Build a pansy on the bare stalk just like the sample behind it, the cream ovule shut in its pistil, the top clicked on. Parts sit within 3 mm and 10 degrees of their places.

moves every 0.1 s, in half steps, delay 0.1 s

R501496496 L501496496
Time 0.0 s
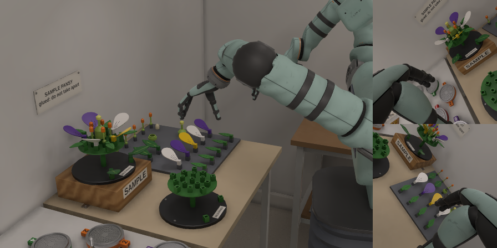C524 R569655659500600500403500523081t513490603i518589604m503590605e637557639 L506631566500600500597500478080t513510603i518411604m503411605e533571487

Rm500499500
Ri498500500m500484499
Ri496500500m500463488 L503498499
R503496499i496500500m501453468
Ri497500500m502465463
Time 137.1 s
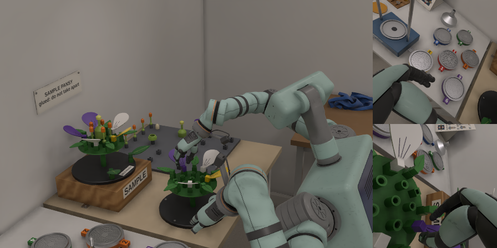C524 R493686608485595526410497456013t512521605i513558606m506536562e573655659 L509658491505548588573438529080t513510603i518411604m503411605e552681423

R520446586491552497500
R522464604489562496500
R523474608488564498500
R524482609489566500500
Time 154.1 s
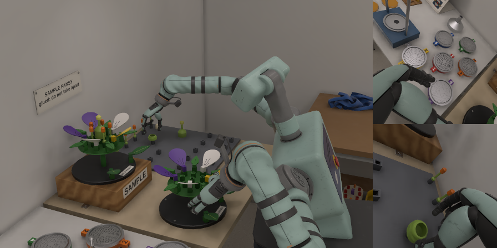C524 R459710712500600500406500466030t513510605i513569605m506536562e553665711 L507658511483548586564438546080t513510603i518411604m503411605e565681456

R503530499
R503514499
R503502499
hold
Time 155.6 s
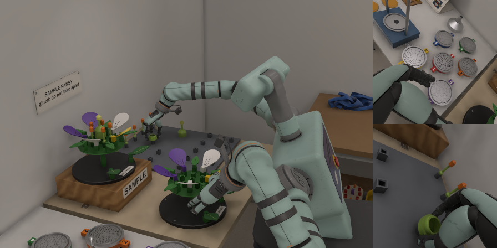C524 R459715712500600500406500466019t513517604i512561605m506536561e553667711 L507658511483548586564438546080t513510603i518411604m503411605e565681456

R503456499
R504436495
R507418486500498500500m500501498e500464494
R512402468500494500500
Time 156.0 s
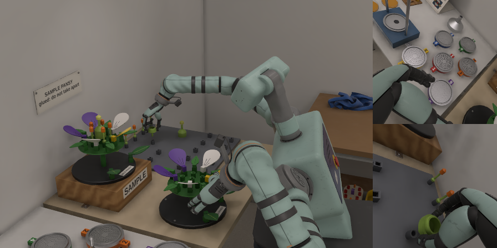C524 R460702711500600500406500465019t513517604i512561605m506536558e553661711 L507658511483548586564438546080t513510603i518411604m503411605e565681456

R519400447500490500500
R528410429500486500500
R530424417498484499500
R533436408498482499500
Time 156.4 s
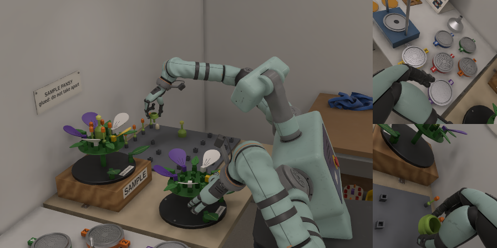C524 R465683696500600500410500456019t513517604i512561605m506537557e556654711 L507658511483548586564438546080t513510603i518411604m503411605e565681456

R536448400498480499500
R537456397498480499500
R538462395498480499500e495482492
R537468392498478499500e493478489
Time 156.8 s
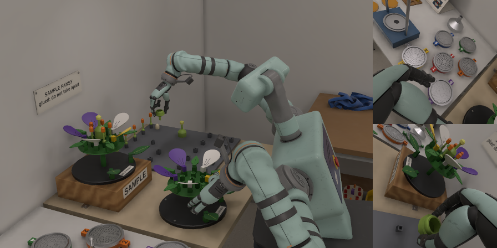C524 R473673674500600500417500444019t513517604i512561605m506537557e558649710 L507658511483548586564438546080t513510603i518411604m503411605e565681456

R537476392498478499500e485484488
R540480389498478499500
R540484389498478499500
R540488389498478499500
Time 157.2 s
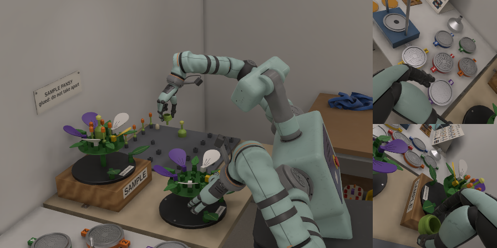C524 R481669650500600500428500431019t513517604i512561605m506537557e554646707 L507658511483548586564438546080t513510603i518411604m503411605e565681456

R538494388498478499500
R538498388498478499500
R540502389498478499500e457484465
R541506392498478499500
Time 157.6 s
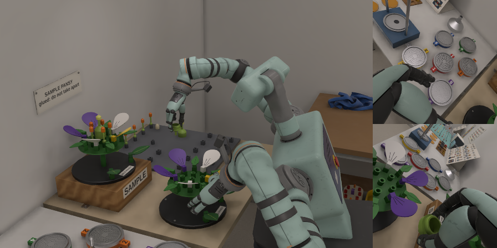C524 R489669625500600500440500420019t513517604i512561605m506537557e545642700 L507658511483548586564438546080t513510603i518411604m503411605e565681456

R539512391498478499500
R539522391498480499500
R535536404498482499500
R530556422497484501500
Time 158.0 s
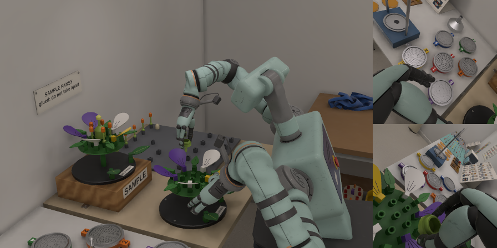C524 R498676599500600501454501411019t513517604i512561605m506537557e534640690 L507658511483548586564438546080t513510603i518411604m503411605e565681456

R522564446497488501500
R510556478
R505540498
R504516501
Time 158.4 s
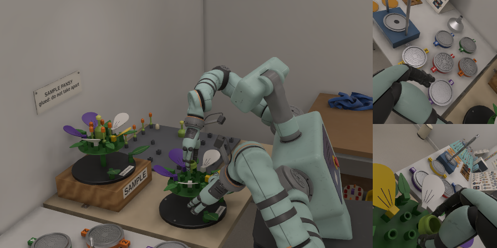C524 R499687594500600500457500409019t513517604i512561605m506537557e529646687 L506658511483548586564438546080t513510603i518411604m503411605e565681456

hold
hold
R502498501t499504499i501494499
R503502503
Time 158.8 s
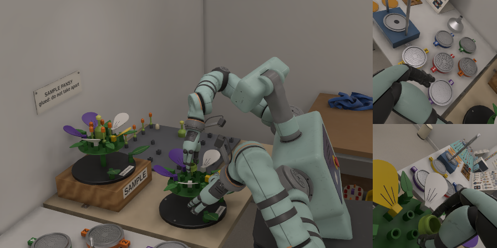C524 R499687594500600500458500409019t512517604i512561605m506537557e529646687 L507658511483548586564438546080t513510603i518411604m503411605e565681456

R503510503501500503500
R503516503
R503518503
R503518503e498506499
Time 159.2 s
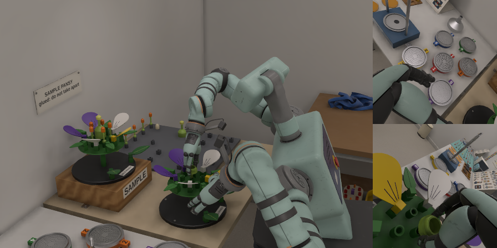C524 R500691595499600500458500409020t511517604i513561605m506537557e528648687 L507658511483548586564438546080t513510603i518411604m503411605e565681456

R502518501
R504512501
R504504501
hold
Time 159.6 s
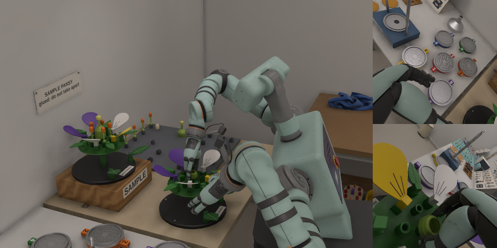C524 R500694595499600500458500409020t512517604i513561605m506537557e528648687 L507658511483548586564438546080t513510603i518411604m503411605e565681456

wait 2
Rt502505500i501496500
R501498503
hold
R501498503
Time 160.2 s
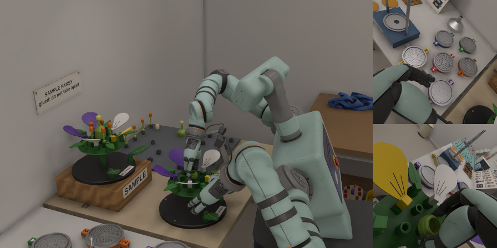C524 R499694595499600500458500409019t513517605i513561606m506537557e528648687 L507658511483548586564438546080t513510603i518411604m503411605e565681456

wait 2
Rt500504499i500496499
Rt500501500i500499500
Rt500499500i500501500
Rt500499500i500501500
Rt500498500i500502500
Rt500497500i500503500
Rt500494500i500506500m500500501
Rt500495500i500505500m500500503
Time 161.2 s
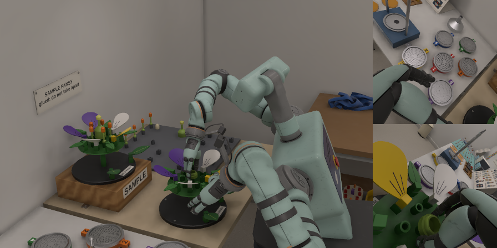C524 R499694595499600500458500409025t513513605i513565606m506537557e528648687 L507658511483548586564438546080t513510603i518411604m503411605e565681456

R504496501t500497500i500503500m500499504
hold
Rm500500502
hold
R502494501
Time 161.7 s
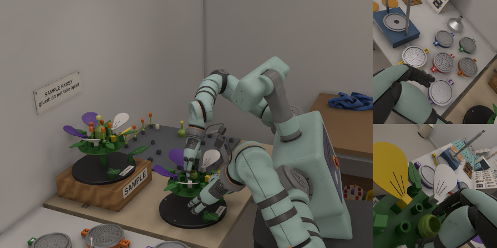C524 R499694595499600500458500409030t513510605i513568606m506537562e528648687 L507658511483548586564438546080t513510603i518411604m503411605e565681456

R502476501
R502454507500502500500
R495438530500512500500
R488432557500526500500
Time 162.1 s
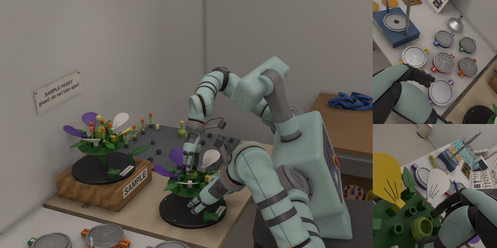C524 R499685598499600500454500411030t513510605i513568606m506537562e531644689 L506658511483548586564438546080t513510603i518411604m503411605e565681456

R481442587500538500500
R476460606500544500500
R476474613500548500500
R475480616502552501500
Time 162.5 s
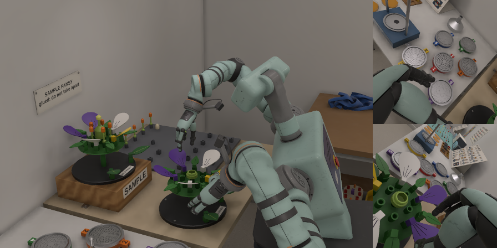C524 R494676619499600500428499431030t513510605i513568606m506537562e546640700 L507658511483548586564438546080t513510603i518411604m503411605e565681456

R473484616503552499500
R473490616503550499500
R472494618502550501500
R472496618502552501500
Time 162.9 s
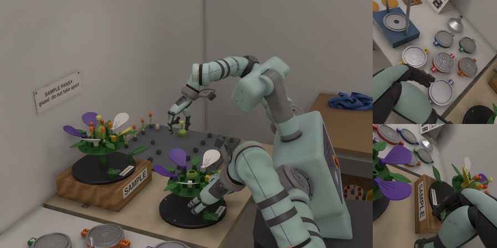C524 R487674645500600500407500463030t513510605i513568606m506537562e559642707 L507658511483548586564438546080t513510603i518411604m503411605e565681456

R472500618502552501500
R472502618502552501500
R472504618500552500500
R473506616502552501500e513504505
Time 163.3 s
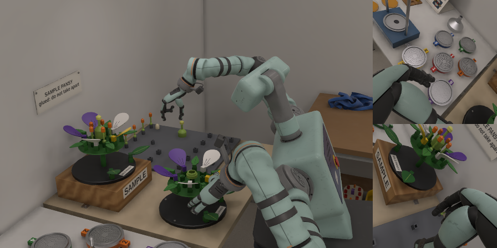C524 R481674671500600499400500502030t513510605i513568606m506537562e566644711 L507658511483548586564438546080t513510603i518411604m503411605e565681456

R473510616502552501500e506502502
R473512616502552501500
R475516616502552501500
R473520616502550501500
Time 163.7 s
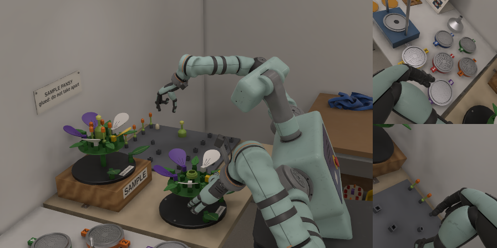C524 R475678697500600499409501541030t513510605i513568606m506537562e567645711 L507658511483548586564438546080t513510603i518411604m503411605e565681456

R474524614503550499500
R472530613503550499500
R473534611504550501500
R476540608504548501500e448512485
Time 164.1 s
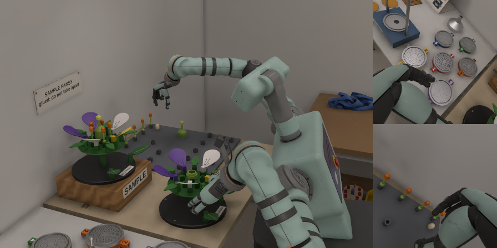C524 R469684722501600499430501572030t513510605i513568606m506537562e560648710 L507658511483548586564438546080t513510603i518411604m503411605e565681456

R475548604504546501500
R477558600504544501500
R480572584502538501500
R484580567504530501500
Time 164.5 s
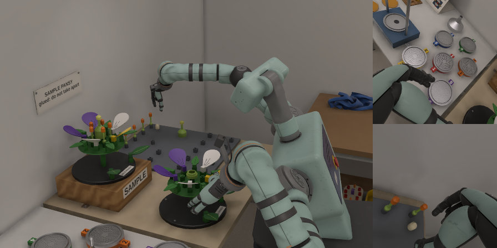C524 R464697744501600498457502590030t513510605i513568606m506537562e547654706 L507658511483548586564438546080t513510603i518411604m503411605e565681456

R491572542504520501500
R498554518
R501528504502502501500
hold
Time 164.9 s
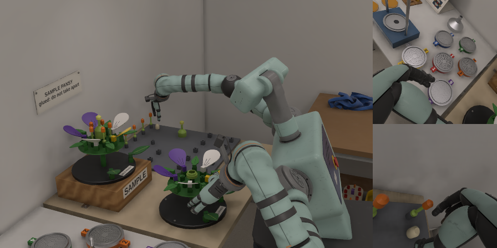C524 R462710750500600499466501594030t513510605i513568606m506537562e542660705 L507658511483548586564438546080t513510603i518411604m503411605e565681456

hold
R501498498
hold
R503500499t500503500i500498500
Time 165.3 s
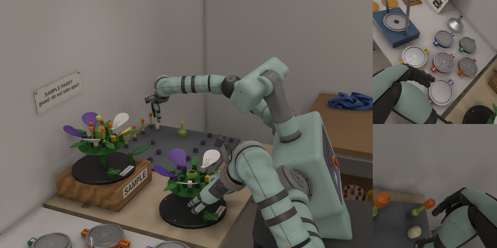C524 R462710750500600500466500594030t513510605i513568606m506537562e542660704 L507658511483548586564438546080t513510603i518411604m503411605e565681456

R503516499t500505500i500495500
R503532499
R503536499t500505500i500495500
R503530499t500505500i500496500
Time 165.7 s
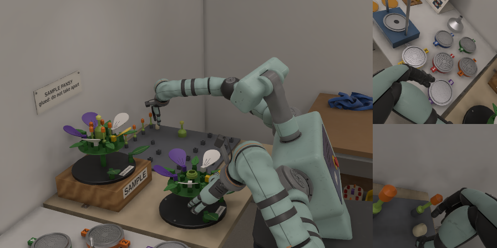C524 R462716750500600500466500594022t513515605i513563606m506537562e542663705 L507658511483548586564438546080t513510603i518411604m503411605e565681456

R503514497t500504499i500495499
Rt500501500i500498500
R503496499t500501500
hold
Rt500502500i500497500
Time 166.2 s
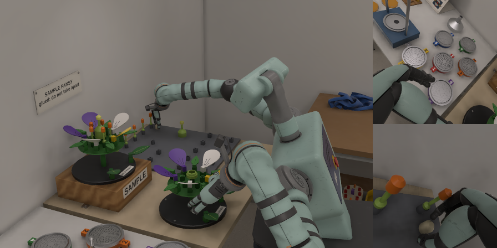C524 R462718750500600500466500594017t513518605i513560606m506537562e542664705 L507658511483548586564438546080t513510603i518411604m503411605e565681456

Rt500505500i500494500
Ri500494500
Rt500505500i500494500
Rt499504500i500494500
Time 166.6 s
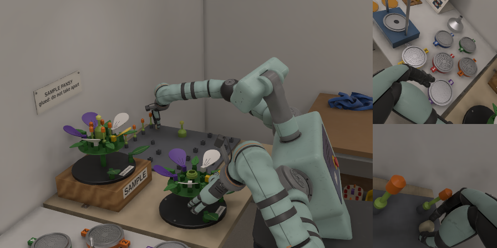C524 R462718750500600500466500594009t513523605i513554606m506537562e542664705 L507658511483548586564438546080t513510603i518411604m503411605e565681456

Rt499504500i500494500
Rt500501499i500497499
Rt501504499i501495498m500500499
R503494499m500500498
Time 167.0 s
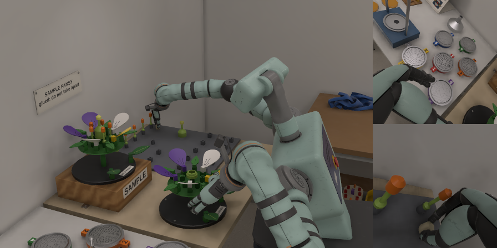C524 R462718750500600500466500594007t513524605i513551606m506537562e542664705 L507658511483548586564438546080t513510603i518411604m503411605e565681456

R503474499t501507499i501495499m500500497
R503448497e498476493
R507418488502496501500
R510398472500492500500
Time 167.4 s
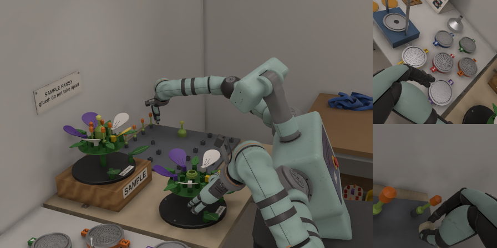C524 R462705748500600500464500593006t513525605i513551606m506537559e543658705 L507658511483548586564438546080t513510603i518411604m503411605e565681456

R515400448500484500500t500505499i500494498m500500498
R520410426500474500500
R524422409500468500500
R528436399498466499500
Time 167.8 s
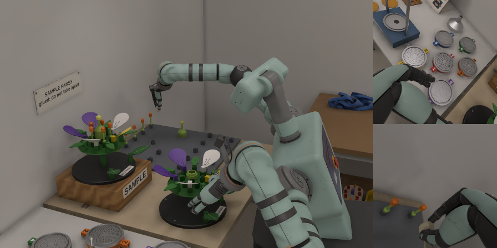C524 R466688733499600501448499586007t513525605i513551606m506537557e554649708 L507658511483548586564438546080t513510603i518411604m503411605e565681456

R528448393498464499500
R527456389498462499500e532480505
R528462387498462499500e527478501
R531466386498462499500
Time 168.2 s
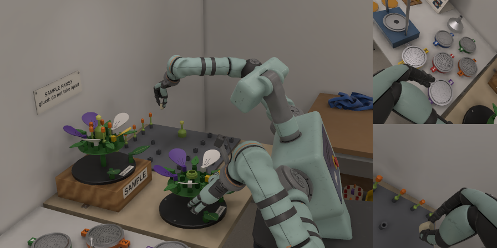C524 R472678709499600501427498568007t513525605i513551606m506537557e563644710 L507657511483548586564438546080t513510603i518411604m503411605e565681456

R531474386499460497500
R529478385497460497500
R528480381496460499500
R530482381498460499500
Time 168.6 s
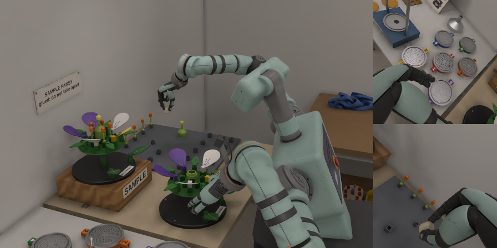C524 R478674684499600501410499543007t513525605i513551606m506537557e565642709 L507658511483548586564438546080t513510603i518411604m503411605e565681456

R530486381498460499500
R530490381498458499500
R530492381499458497500
R530494381496460499500e468480478
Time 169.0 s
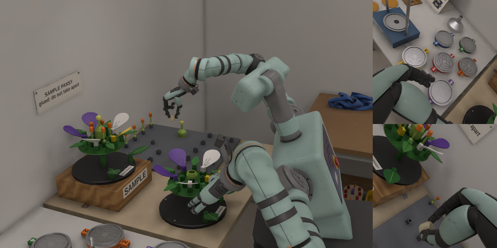C524 R484671657499600501401499513007t513525605i513551606m506537557e560639706 L507658511483548586564438546080t513510603i518411604m503411605e565681456

R530498381496460499500e463478472
R530500381498458499500
R530504381498458499500
R530508381498460499500
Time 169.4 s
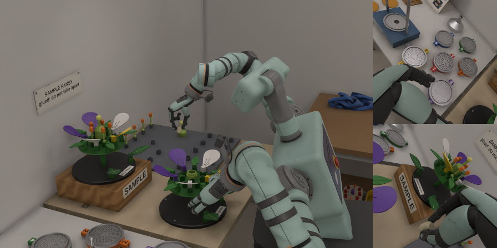C524 R491672631499600501402499483007t513525605i513551606m506537557e552634700 L507658511483548586564438546080t513510603i518411604m503411605e565681456

R530512381498460499500
R530518383496460499500
R530526388496460499500
R527534397498464499500
